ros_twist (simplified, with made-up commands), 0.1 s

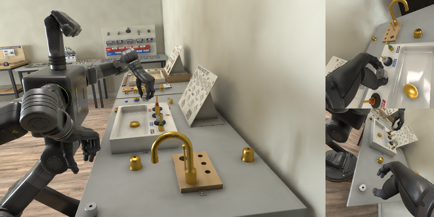R 177 -423 178, 1 1 -100, 39 92 1, 42, tips 15 18 124, 24 76 125, 6 76 125, -10 40 66, -22 39 60. L 369 125 195, 0 -1 -100, -70 72 -1, 27, tips 15 -25 124, 24 -66 125, 7 -68 125, -11 -43 56, -22 -42 51. Base. Camera 367 -1003 519, 7 94 -33, 99 -10 -6

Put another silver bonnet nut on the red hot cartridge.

right_twist: {linear: {x: 0.000, y: 0.000, z: 0.000}, angular: {x: 0.00, y: 0.00, z: 0.00}}
right_gripper: {position: 0.042}
right_thumb: {thumb_x: 0.000, thumb_y: 0.000, thumb_z: 0.000}
right_index: {index_x: 0.000, index_y: 0.000, index_z: 0.000}
right_middle: {middle_x: 0.000, middle_y: 0.000, middle_z: 0.000}
right_ring: {ring_x: 0.000, ring_y: 0.000, ring_z: 0.000}
right_little: {little_x: 0.000, little_y: 0.000, little_z: 0.000}
left_twist: {linear: {x: 0.100, y: 0.205, z: 0.050}, angular: {x: 0.03, y: -0.01, z: 0.43}}
left_gripper: {position: 0.012}
left_thumb: {thumb_x: 0.000, thumb_y: 0.000, thumb_z: 0.000}
left_index: {index_x: 0.000, index_y: 0.000, index_z: 0.000}
left_middle: {middle_x: 0.000, middle_y: 0.000, middle_z: 0.000}
left_ring: {ring_x: 0.000, ring_y: 0.000, ring_z: 0.000}
left_little: {little_x: 0.000, little_y: 0.000, little_z: 0.000}
cmd_vel: {linear: {x: 0.000, y: 0.000}, angular: {z: 0.00}}
